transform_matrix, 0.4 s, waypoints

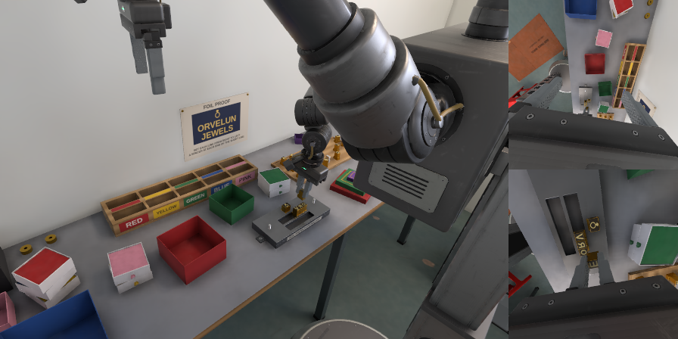R 373 -34 87, 9 -1 -100, 99 -3 9, 17. L 447 402 527, 0 0 -100, 96 -27 0, 110. Base. Camera -70 665 703, 57 -60 -55, -70 -71 4
right matrix: 0.033 0.995 0.095 0.373 0.999 -0.033 -0.007 -0.034 -0.003 0.095 -0.995 0.087; gripper: 0.017
left matrix: 0.271 0.963 0.001 0.447 0.963 -0.271 -0.001 0.402 -0.001 0.001 -1.000 0.527; gripper: 0.110
base: 0.000 0.000 0.000

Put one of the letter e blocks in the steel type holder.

right matrix: 0.068 0.992 0.103 0.359 0.998 -0.068 -0.002 0.025 0.005 0.103 -0.995 0.069; gripper: 0.000
